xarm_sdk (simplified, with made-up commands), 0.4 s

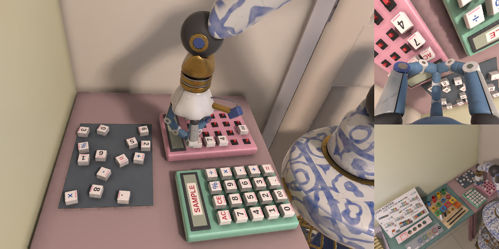R 460 -57 56, -1 0 -100, 86 52 -1, 0, tips 0 -7 133, 7 3 133, -6 3 133. Base. Camera 561 385 505, -16 -73 -67, -99 11 11
arm.set_servo_cartesian([460.2, -57.4, 55.7, -179.6, -0.2, 121.2])
arm.set_gripper_position(0)
arm.move_thumb(0.0, -6.9, 132.7)
arm.move_index(6.8, 3.4, 133.3)
arm.move_middle(-6.3, 2.8, 133.4)
base.move(0.0, 0.0, 0.0)

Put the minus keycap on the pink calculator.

arm.set_servo_cartesian([558.3, -29.5, 56.0, -179.7, 0.0, 123.1])
arm.set_gripper_position(187)
arm.move_thumb(0.0, -22.9, 133.7)
arm.move_index(19.8, 11.4, 132.3)
arm.move_middle(-20.9, 12.2, 132.4)
base.move(0.1, -0.1, 0.0)
